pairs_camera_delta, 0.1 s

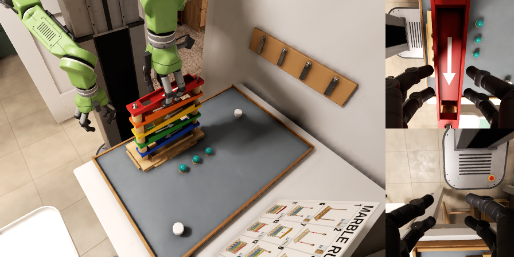R -328 -26 831, -11 59 80, 79 -44 43, 44, tips 18 -30 146, 18 30 147, -18 30 146, -18 -30 147. L -77 -94 637, -6 64 76, 61 63 -48, 46, tips 18 31 147, 18 -31 146, -18 -31 146, -18 30 146. Base. Camera 1446, 6 -65 -76

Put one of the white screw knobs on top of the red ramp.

R: position x=+0 y=+0 z=+0 grip=+1 thumb thumb_x=+0 thumb_y=+0 thumb_z=+0 index index_x=+0 index_y=+0 index_z=+0 middle middle_x=+0 middle_y=+0 middle_z=+0 ring ring_x=+0 ring_y=+0 ring_z=+0 | L: position x=+3 y=-8 z=-9 rotation rx=+0.1 ry=-0.3 rz=-0.4 grip=+1 thumb thumb_x=+0 thumb_y=+0 thumb_z=+0 index index_x=+0 index_y=-1 index_z=+0 middle middle_x=+0 middle_y=-1 middle_z=+0 ring ring_x=+0 ring_y=+0 ring_z=+0 | base forward=+0 left=+0 turn_left=+0.0
